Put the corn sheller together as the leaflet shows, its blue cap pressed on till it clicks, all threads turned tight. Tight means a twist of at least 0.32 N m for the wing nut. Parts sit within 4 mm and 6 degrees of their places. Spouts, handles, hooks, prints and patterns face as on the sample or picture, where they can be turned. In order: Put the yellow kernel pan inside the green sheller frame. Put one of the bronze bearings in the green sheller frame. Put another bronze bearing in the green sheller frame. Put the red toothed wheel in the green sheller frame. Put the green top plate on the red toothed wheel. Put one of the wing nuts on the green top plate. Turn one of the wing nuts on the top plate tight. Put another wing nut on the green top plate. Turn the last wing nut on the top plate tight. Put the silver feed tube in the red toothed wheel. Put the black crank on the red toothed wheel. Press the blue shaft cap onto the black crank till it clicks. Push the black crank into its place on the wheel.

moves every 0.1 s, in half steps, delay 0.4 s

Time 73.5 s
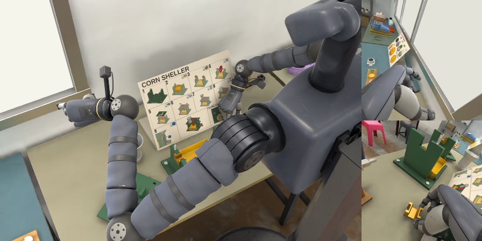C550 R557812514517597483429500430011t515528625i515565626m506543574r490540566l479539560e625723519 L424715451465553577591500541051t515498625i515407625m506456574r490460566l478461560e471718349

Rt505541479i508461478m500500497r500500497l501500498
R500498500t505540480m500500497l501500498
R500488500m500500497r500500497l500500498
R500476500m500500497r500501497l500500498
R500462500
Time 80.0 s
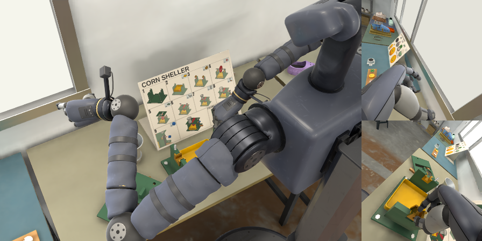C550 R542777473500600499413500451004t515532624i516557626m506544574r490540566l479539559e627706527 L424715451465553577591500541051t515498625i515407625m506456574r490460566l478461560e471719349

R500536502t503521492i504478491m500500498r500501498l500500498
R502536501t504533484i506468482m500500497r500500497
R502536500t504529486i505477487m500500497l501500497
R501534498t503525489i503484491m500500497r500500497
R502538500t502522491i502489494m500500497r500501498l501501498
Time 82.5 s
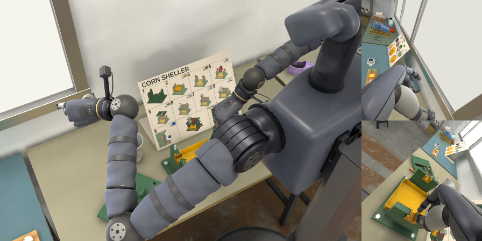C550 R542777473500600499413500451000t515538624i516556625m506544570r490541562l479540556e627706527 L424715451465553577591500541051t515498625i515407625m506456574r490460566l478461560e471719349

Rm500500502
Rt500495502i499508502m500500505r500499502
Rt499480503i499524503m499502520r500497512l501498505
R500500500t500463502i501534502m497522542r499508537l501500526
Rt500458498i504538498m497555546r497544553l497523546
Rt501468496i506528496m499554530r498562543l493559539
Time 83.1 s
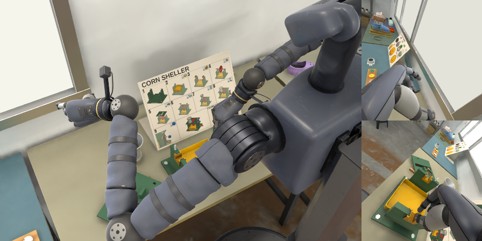C550 R542777473500600499413500451000t515537624i516556625m506544573r490541566l478540559e627706527 L424715450465553577591500541051t515498625i515407625m506456574r490460566l478461560e471719349

Rm500540509r499552518l492562517
Rt500494498m501518500r500527501l496538498
Rr500513498l500513495
R500498502t500503501i500493501m500495500r500499499l501494503
R502490501t500512501i500484501m500489499r500491499l501495502
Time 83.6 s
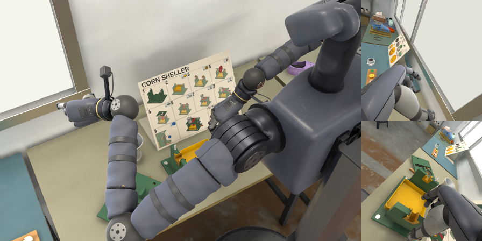C550 R542777473500600499413500451085t515494625i519600626m503588626r488575621l476561607e626706527 L424715450465553577591500541051t515498625i515407625m506456574r490460566l478461560e471719349

R509478504498502500500t500516502i500485501m500489500l500492503
R521458509494502499500t500513500i500488500m500488500r500489500l500492502
R535444518490502500500t500510500i500488500m500488500r500488500l500485502
R557448529488504501500t500510500i500488500m500488500r500488500l500484501
R575462537487506499500t500511500i500488500m500488500r500488500l500488500
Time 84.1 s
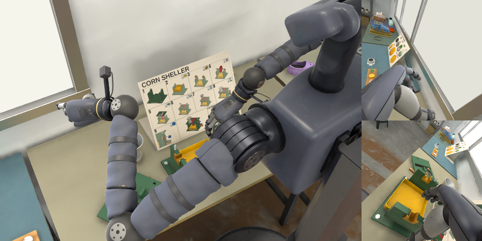C550 R542775473500600499413500451085t515496625i521594625m504597625r488596622l473594607e628704528 L424715450465553577591500541051t515498625i515407625m506456574r490460566l478461560e471719349

R586480541489504498500t500510500i500495500m500488500r500488500l500496500
R589492542494502499500t500509500i500495500m500495500r500495500l500498500e605464474
R590502540498500499500t500504500i500496500m500495500r500495500
R590508538t500504500m500497500
R591514535499496496500t500503499m500498499
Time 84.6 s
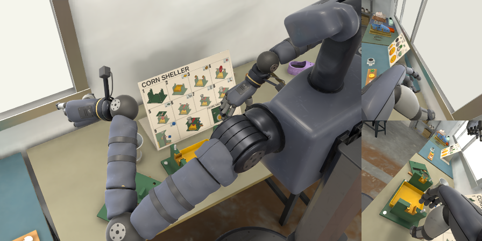C550 R554764479500600491411496455053t515512625i521577626m504581625r488581622l472576609e644695528 L424715451465553577591500541051t515498625i515407625m506456574r490460566l478461560e471719349

R591516533501494498500t501516497i500492499m500496499
R590522531505494497500t500505499i500497500m500498500
R587530528507492496500t499498501i500501500m500500501
R574540523505490497500
R556546517505492497500i500503500m500501500
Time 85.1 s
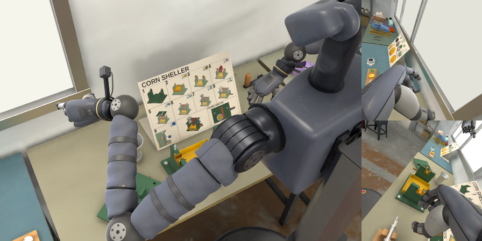C550 R579764490501599488411495455036t515521625i521571625m504572625r488572622l472574609e672688518 L424715450465553577591500541051t515498625i515407625m506456574r490460566l478461560e471719349

R536540512506494499500
R518528508
R507514502
hold
hold
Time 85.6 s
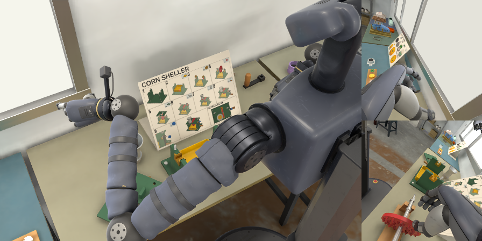C550 R602774497504600493414499448034t515522625i521571625m504571625r488572622l472574609e686686507 L424715450465553577591500541051t515498625i515407625m506456574r490460566l478461560e471719349

hold
R500508500
R500520500500498498500
R498530500
R498534500
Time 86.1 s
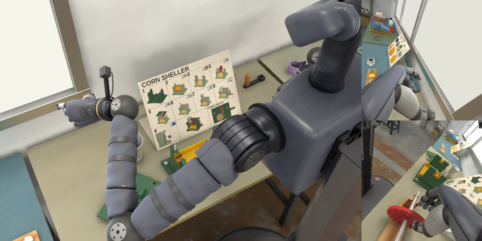C550 R603777498503600494415500448034t515522625i521571625m504571625r488572622l472574609e686687507 L424715450465553577591500541051t515498625i515407625m506456574r490460566l478461560e471719349

R500534500
R500532500
R500526500e486506512
R500520500
R500510500
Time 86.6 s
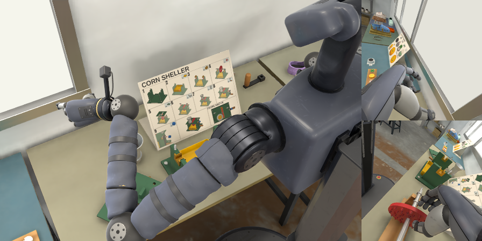C550 R603785498504600494415500447034t515522625i521571625m504571625r488572622l472574609e683690510 L424715451465553577591500541051t515498625i515407625m506456574r490460566l478461560e471719349

R501504498
hold
Rt500506500i500496500m500496500r500495500l500496500
Rt500507500i500495500m500495500l500495500
Rt500507499i500495500m500495500r500495500l500495500
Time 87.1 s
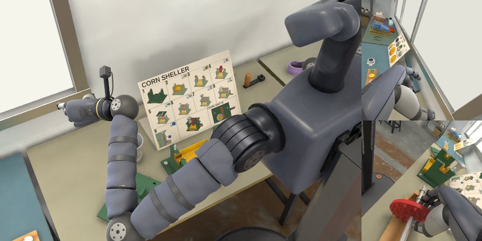C550 R603789498504600494415500447034t515522625i521571625m504571625r488572622l472574609e680691511 L424715451465553577591500541051t515498625i515407625m506456574r490460566l478461560e471719349

Rt500506499i500495500m500495500r500495500l500495500
Rt500505500i500495500m500495500r499495500l500495500
Rt500503500i500495500m500495500r499495500l500495500
Rt500503500i500495500m500495500r500494500l500495500
Rt500504500i500495500m500495500r500494500l500495500
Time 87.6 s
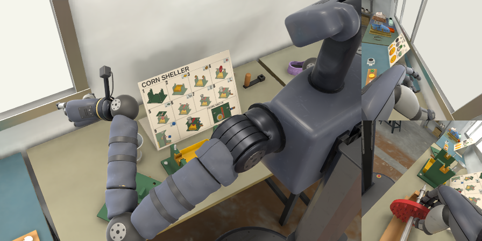C550 R603789498504600494415500447022t515529624i521566625m504566625r488567622l472569609e680691511 L424715451465553577591500541051t515498625i515407625m506456574r490460566l478461560e471719349

Rt500504500i500495500m500495500r500494500l500495500
Rt500504500i500495500m500495500r500494500l501495500
Rt500505500i500499500m500499500r500499499l501495500
Rt502516495i499492497m500496498r501496498l500495500
Rt504532485i499484493m500492496r501494498
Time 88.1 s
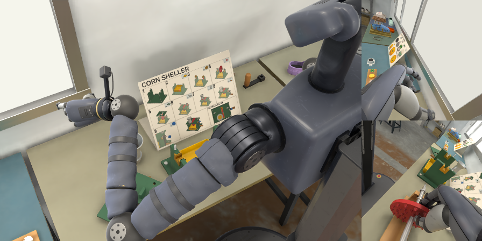C550 R603789498504600494415500447009t515534624i521558626m504559625r487558622l472561609e680691511 L424715451465553577591500541051t515498625i515407625m506456574r490460566l478461560e471719349

Rt507542474i499477488m501488493r501494497l501498499
Rt507540476r501493497l502496499
Rt507541476i499476489m501487494
Rl501497499
Rl501497499
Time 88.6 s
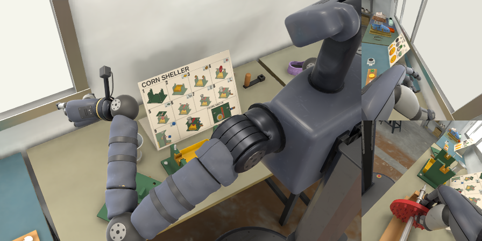C550 R603789498504600494416500446004t514537624i521556625m504557625r487556622l472556610e680691511 L424715451465553577591500541051t515498625i515407625m506456574r490460566l478461560e471719349

Rr501494498
R500498502
R500490502
R500478500
R499462502502504501500
R498446500
R498448499
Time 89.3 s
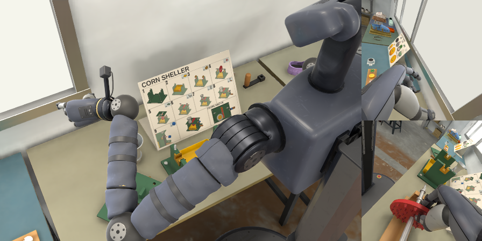C550 R603789498504600493416500446003t515537624i520556626m505556625r488556622l472555609e680691511 L424715451465553577591500541051t515498625i515407625m506456574r490460566l478461560e471719349

R497446497500502500500
R497460497
hold
hold
R498480499500490500500
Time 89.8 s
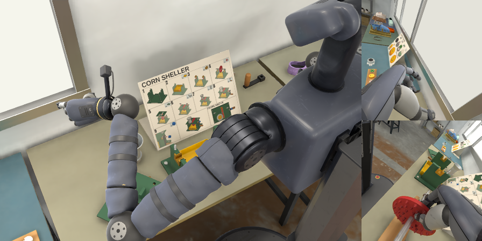C550 R603782498503600494415500448003t517539624i519558626m505555626r488553621l474552609e684688508 L424714451465553577591500541051t515498625i515407625m506456574r490460566l478461560e471719349

R497468497502480500500
R493458496502470500500
R493454496500464502500
R491456496500462502500
R491460496500462502500
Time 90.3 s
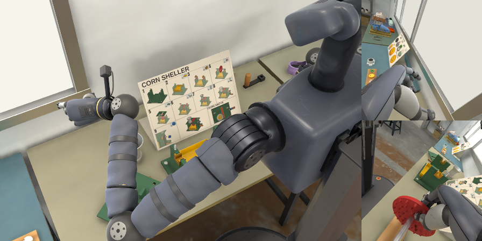C550 R603778498503600494417500444003t517539624i519558627m505555626r488552621l474552609e685687507 L424715451465553577591500541051t515498625i515407625m506456574r490460566l478461560e471719349

R491462498500462500500e477492522
R491462496500464500500
R490464494500464502500
R490466494500462502500
R491466496500462500500
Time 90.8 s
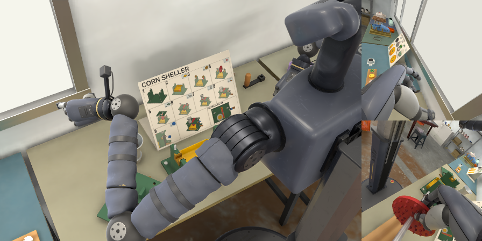C550 R601769498503600496441499419003t517539624i519558627m505555626r488552621l474552609e682687511 L424715451465553577591500541051t515498625i515407625m506456574r490460566l478461560e471719349

R491468496500462500500
R490470494500462502500
R488470495500462502500
R488470495500464502500e462488522
R488470495500464502500
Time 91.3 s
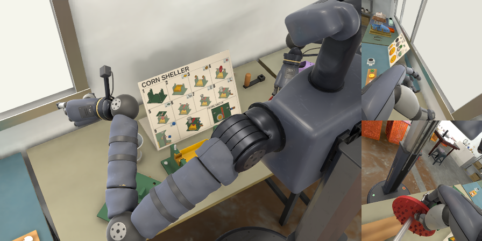C550 R599763497503600497473498404003t517539624i519558627m505555626r488552621l474552609e674687517 L424715451465553577591500541051t515498625i515407625m506456574r490460566l478461560e471719349

R488472495500462500500
R488474495500462500500
R489474497500462502500
R491472496500462502500
R488474495500462500500
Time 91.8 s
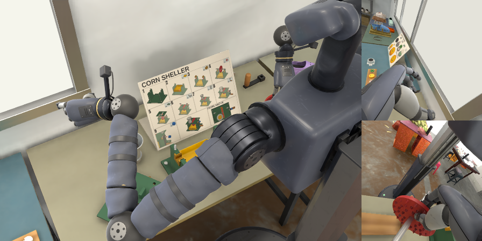C550 R596758496502600498509498400003t517539624i519558627m505555626r488552621l474552609e664686523 L424715451465553577591500541051t515498625i515407625m506456574r490460566l478461560e471718349

R488474493498462500500
R488476495498464500500e458486512
R488476495500464502500
R488476495500462502500
R488476495498462500500
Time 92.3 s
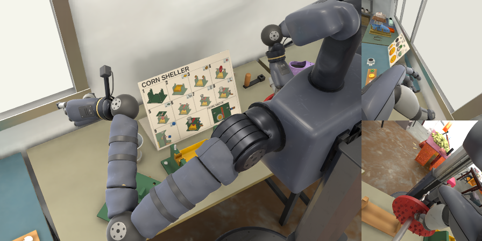C550 R593755496502600498545497411003t517539624i519558627m505555626r488552621l474552609e652686527 L424715451465553577591500541051t515498625i515407625m506456574r490460566l478461560e471718349

R486476495498462500500
R486478495500462500500
R486478493500462500500
R486478493498464500500e460486504
R486478493498464500500e462482503
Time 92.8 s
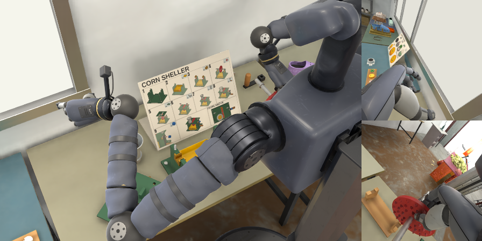C550 R589751495501600496576497435003t518539624i519558627m505555626r488552621l474552609e639684531 L424715451465553577591500541051t515498625i515407625m506456574r490460566l478461560e471718349

R486478495500462500500e455478501
R486478495500462500500e452470497
R484478494498462500500e456462498
R484480494498462500500e453456495
R484480494500464500500e457460494
